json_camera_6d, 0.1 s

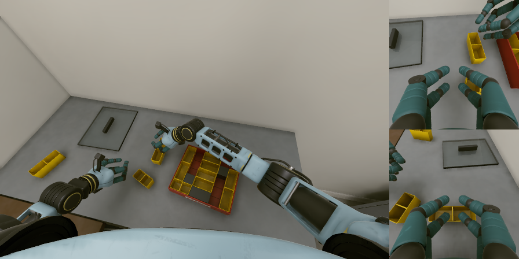R -160 55 686, -70 24 68, 25 -80 55, 16, tips 19 -16 131, 19 16 131, -19 16 131, -19 -16 131. L -294 146 615, 24 -15 96, 94 27 -20, 15, tips 19 16 131, 19 -16 131, -19 -16 131, -19 16 131. Base. Head 3 56. Camera 707, 0 -56 -83
{"right": {"position": [-0.160, 0.055, 0.686], "rotation": [-0.673, -0.547, -0.497, 0.248, -0.801, 0.545], "gripper": 0.016, "thumb": [0.019, -0.016, 0.131], "index": [0.019, 0.016, 0.131], "middle": [-0.019, 0.016, 0.131], "ring": [-0.019, -0.016, 0.131]}, "left": {"position": [-0.294, 0.146, 0.615], "rotation": [0.232, -0.951, -0.204, 0.942, 0.272, -0.198], "gripper": 0.015, "thumb": [0.019, 0.016, 0.131], "index": [0.019, -0.016, 0.131], "middle": [-0.019, -0.016, 0.131], "ring": [-0.019, 0.016, 0.131]}, "base": [0.000, 0.000, 0.000], "head": [0.052, 0.970]}

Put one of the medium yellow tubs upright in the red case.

{"right": {"position": [-0.179, 0.058, 0.689], "rotation": [-0.675, -0.544, -0.499, 0.243, -0.802, 0.546], "gripper": 0.016, "thumb": [0.019, -0.015, 0.131], "index": [0.019, 0.015, 0.131], "middle": [-0.019, 0.017, 0.131], "ring": [-0.019, -0.016, 0.131]}, "left": {"position": [-0.353, 0.141, 0.621], "rotation": [0.080, -0.980, -0.182, 0.993, 0.094, -0.067], "gripper": 0.015, "thumb": [0.019, 0.016, 0.132], "index": [0.019, -0.016, 0.131], "middle": [-0.019, -0.017, 0.131], "ring": [-0.019, 0.015, 0.131]}, "base": [0.000, 0.000, 0.000], "head": [0.051, 0.969]}
